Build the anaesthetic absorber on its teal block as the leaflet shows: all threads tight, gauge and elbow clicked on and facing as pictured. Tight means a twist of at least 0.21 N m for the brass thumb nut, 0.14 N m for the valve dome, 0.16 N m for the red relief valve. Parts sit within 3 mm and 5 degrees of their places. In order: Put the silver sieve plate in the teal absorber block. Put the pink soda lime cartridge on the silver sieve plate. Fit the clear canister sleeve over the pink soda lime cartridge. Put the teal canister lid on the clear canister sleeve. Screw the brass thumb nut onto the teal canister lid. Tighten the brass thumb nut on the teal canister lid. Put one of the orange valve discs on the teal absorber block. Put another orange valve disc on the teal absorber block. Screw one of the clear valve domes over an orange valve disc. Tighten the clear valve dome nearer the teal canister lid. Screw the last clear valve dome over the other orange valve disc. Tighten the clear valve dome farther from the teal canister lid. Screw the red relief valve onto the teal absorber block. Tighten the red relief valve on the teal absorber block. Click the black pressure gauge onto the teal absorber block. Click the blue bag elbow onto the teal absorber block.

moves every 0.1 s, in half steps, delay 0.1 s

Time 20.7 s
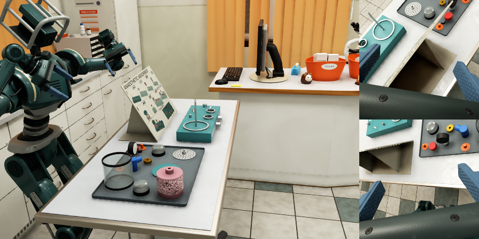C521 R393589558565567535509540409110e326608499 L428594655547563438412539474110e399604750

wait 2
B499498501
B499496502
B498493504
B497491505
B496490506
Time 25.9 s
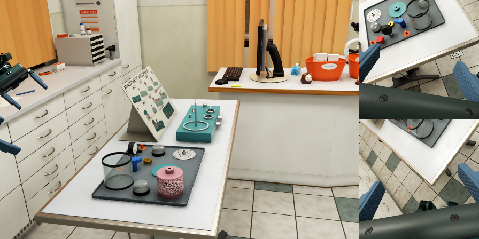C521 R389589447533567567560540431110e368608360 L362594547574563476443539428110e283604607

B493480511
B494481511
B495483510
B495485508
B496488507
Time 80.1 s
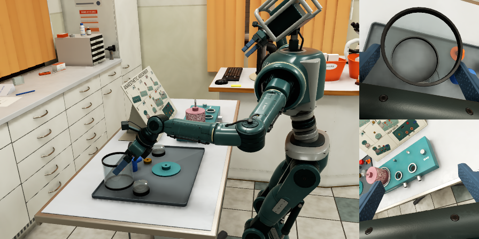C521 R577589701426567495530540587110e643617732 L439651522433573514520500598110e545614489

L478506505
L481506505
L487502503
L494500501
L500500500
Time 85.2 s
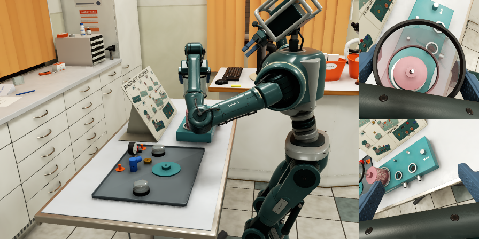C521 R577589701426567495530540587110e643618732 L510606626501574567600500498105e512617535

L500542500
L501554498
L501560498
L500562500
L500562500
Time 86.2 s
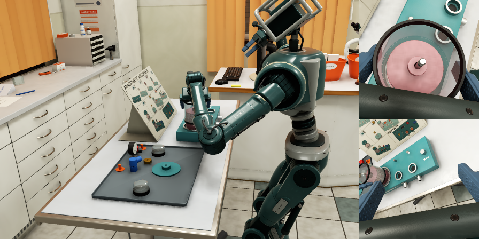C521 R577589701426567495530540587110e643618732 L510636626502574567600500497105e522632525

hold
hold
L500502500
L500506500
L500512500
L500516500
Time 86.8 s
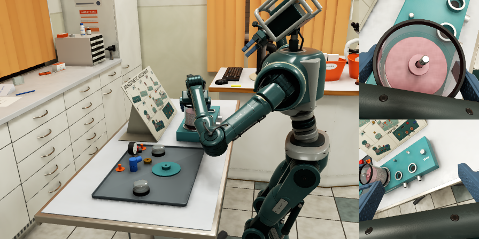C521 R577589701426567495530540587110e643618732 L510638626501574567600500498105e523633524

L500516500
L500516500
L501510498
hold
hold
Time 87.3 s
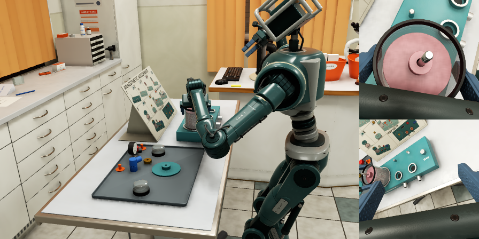C521 R577589701426567495530540587110e643618732 L510641626501574568600501498105e525634523

hold
hold
L500500500498500499510
hold
hold
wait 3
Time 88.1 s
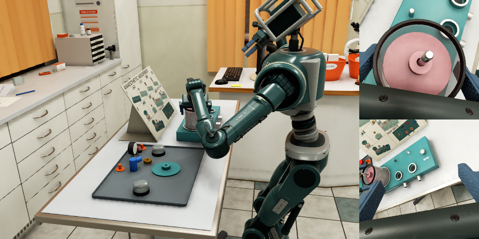C521 R577589701426567495530540587110e643618732 L510641626502574567600500498110e524634523

L500474500
L498446499
L497422495
L496408489
L492410478500496500500
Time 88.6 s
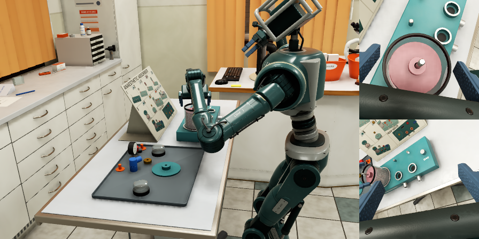C521 R577589701426567495530540587110e643617732 L510625625501574567600500498110e519627526

L487426469498490499500
L484450472497480497500e491474495
L483472476497470497460e497484495
L485486477497464497460
L486490476497464497460
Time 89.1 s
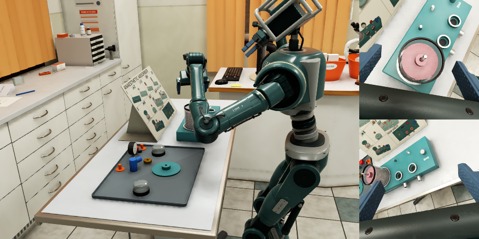C521 R577589701426567495530540587110e643618732 L505612617486576564597498523093e517620525

L486492473494464498460
L484494472494464498500
L484496469495464496500
L485498467495464496500
L485500465497466497500
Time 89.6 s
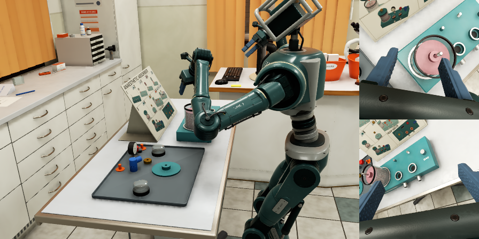C521 R577589701426567495530540587110e643618732 L501611608469579553584497554058e517616521

L483504463497466497500
L483506461495464496500
L482506462494464498500e503480484
L483506463494464498500e503470477
L485506462495464496500e506466474
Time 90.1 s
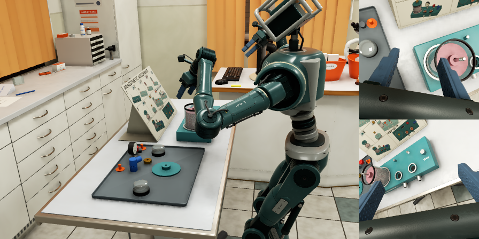C521 R577589701426567495530539587110e643618732 L497612599457582538563497577058e518611516

L486508460495466496500e507468475
L486510460495466496500e508472478
L486508460495464496500e505474484
L484508459497464497500e508472483
L484512459496468499500e511476480
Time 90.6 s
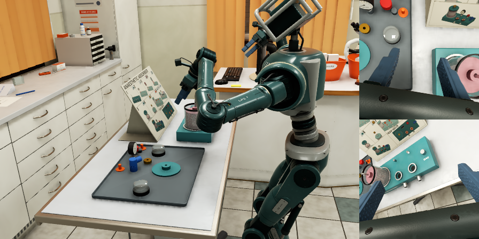C521 R577589701426567495530540587110e643617732 L493615588450584519534499594058e520603510

L484514453496474499500e516486477
L475522436499494502500e549496439
L469534418502514504500
L466540411503522505500
L467542414503524505500
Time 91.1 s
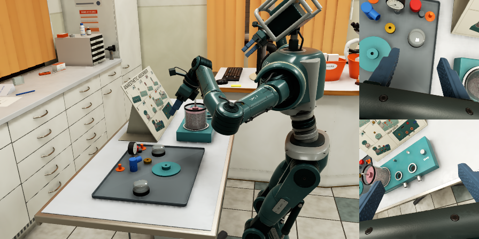C521 R577589701426567495530540587110e643618732 L484624567448583520534499594058e537600492

L466546418501526506500
L469552421502524507500
L473566429503520505500
L477580443502518504500
L485590462
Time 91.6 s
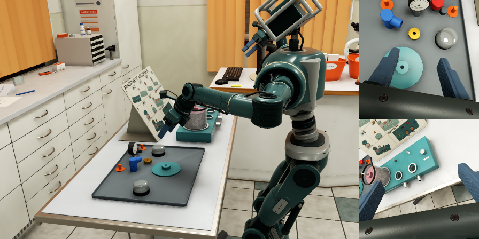C521 R577589701426567495530540587110e643618732 L476642548449580531552500585058e558589480

L492592478
L498576490502500501500
L500552497
L500526500
L502508501
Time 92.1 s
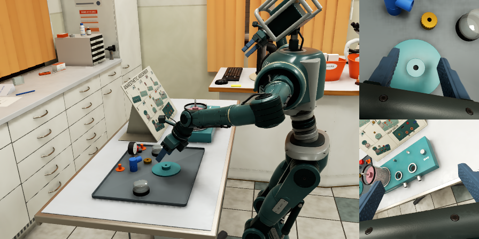C521 R577589701426567495530540587110e643618732 L476657546449580532552500585058e557590481

hold
hold
L503518500
L505536497
L504542498
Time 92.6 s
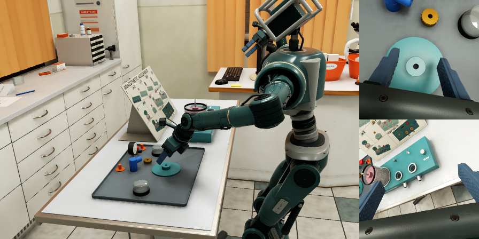C521 R577589701426567495530540587110e643618732 L477662546449580531552500585058e556591481

L503536500
L500522500
hold
hold
hold
L500500500500500500460
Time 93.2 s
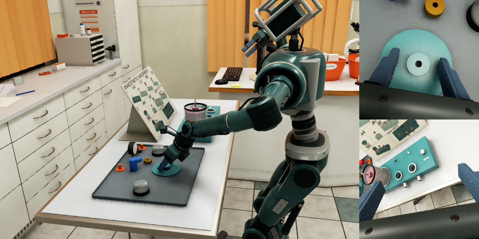C521 R577589701426567495530540587110e643618732 L477666546449580532552500585058e555592481

L500500500499500502460
L500500500500500500460
L500500500498500499460
L500500500500500500466
hold
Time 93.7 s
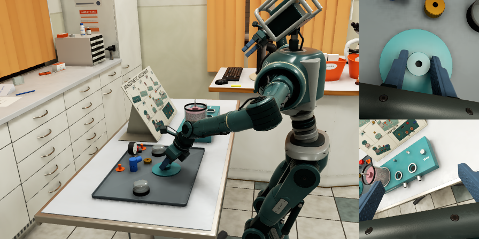C521 R577589701426567495530540587110e643618732 L477666546449580531552500585033e555592481

hold
hold
L500476500
L502450504498502499500
L505426519500506500500
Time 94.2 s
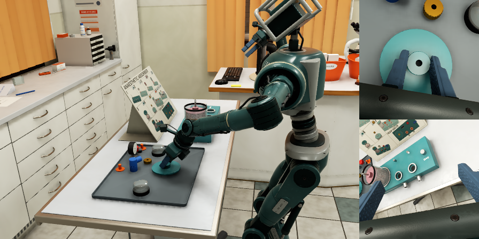C521 R577589701426567495530540587110e643618732 L477659547449580532553500585031e556591481

L512416536500512500500
L520420555500520500500
L526432573500528500500
L529438582502532501500
L530442584502532501500
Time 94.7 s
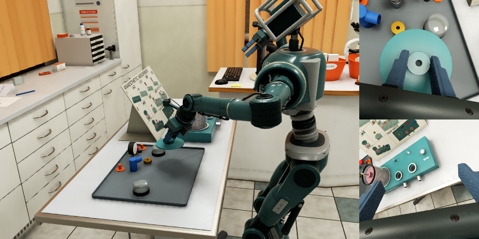C521 R577589701426567495530540587110e643618732 L484639564457580542571500570031e554592482

L533444583500532500500
L533446586500532500500
L533448586500532500500
L533450586501532498500e431528547
L535454587503532500500
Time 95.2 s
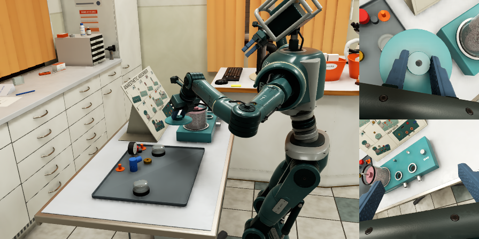C521 R577589701426567495530539587110e643618732 L493625588472580553589500546031e539601491

L536458589502534501500
L538462590500534500500
L538464590500534500500
L538466590500534500500
L539470588503534500500
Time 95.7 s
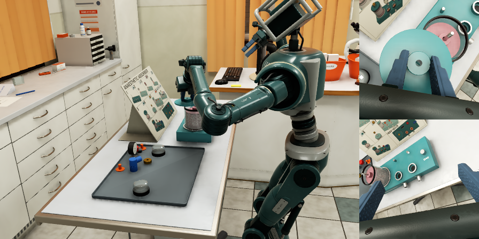C521 R577589701426567495530539587110e643617732 L504615612491580559599501515031e520605511

L539478583503532500500
L533488570500530500500
L520508545500518500500
L508526519
L502522504
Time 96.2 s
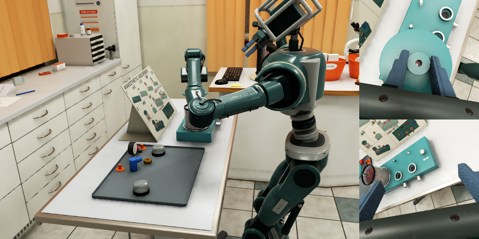C521 R577589701426567495530539587110e643617732 L510617625501580560600501497031e513607526

L500508500
hold
hold
L501506498
L501512496
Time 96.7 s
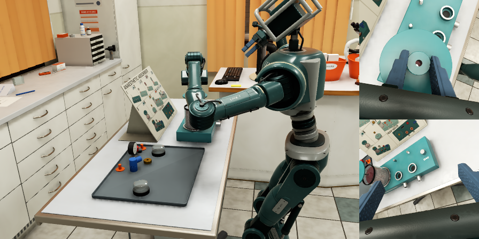C521 R577589701426567495530540587110e643618732 L510618625501580560600500497031e513608526

L500516497
L500516500
L500516500e503502493
L501514498e503502493
Le502502494
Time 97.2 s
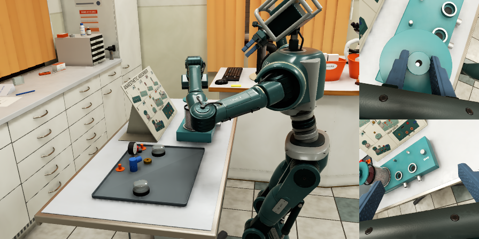C521 R577589701426567495530540587110e643618732 L510622625501580560600500497031e514609524

L500502500
hold
hold
L500512500
L500524500
L501524498
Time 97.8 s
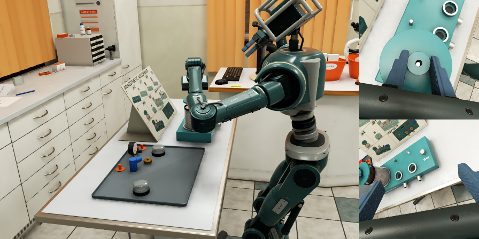C521 R577589701426567495530540587110e643618732 L510625625501580560600501497031e514611523

L501518498
L500514500
L500514500
hold
hold
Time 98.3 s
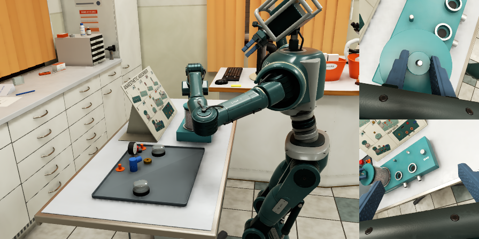C521 R577589701426567495530539587110e643618732 L510629625501580561600500498031e515612522

hold
L500502500
L500500500499500502515
hold
hold
hold
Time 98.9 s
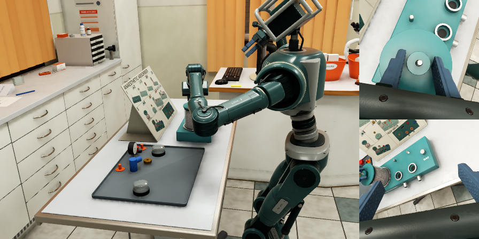C521 R577589701426567495530540587110e643618732 L510629625501580560600501498046e515612522

hold
hold
L500478490
L496454479
L488444464498496499500
L478446457496490499500
